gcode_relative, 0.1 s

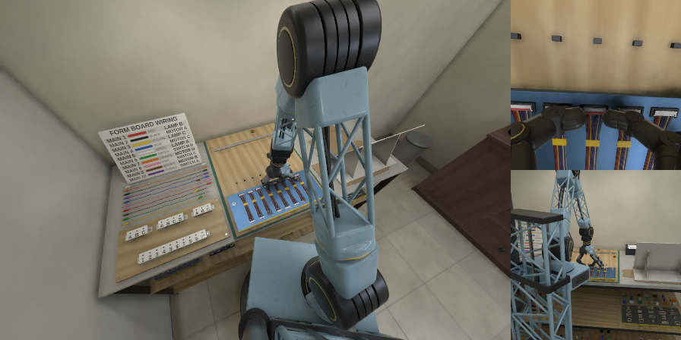R 520 162 30, 1 -1 -100, 49 -87 2, 19, tips 0 -24 157, 30 116 164, 0 18 160, -30 117 164. Base. Head 7 54. Camera 13 212 827, 59 7 -81, 12 -99 0

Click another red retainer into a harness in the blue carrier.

G91 G1 X0.0 Y0.0 Z0.0 A0.0 B0.0 C0.0 S26.5
M100 (thumb) 0.0 -1.2 0.0
M100 (index) 0.0 2.7 -2.1
M100 (middle) 0.0 2.2 0.0
M100 (ring) 0.0 2.6 -2.1
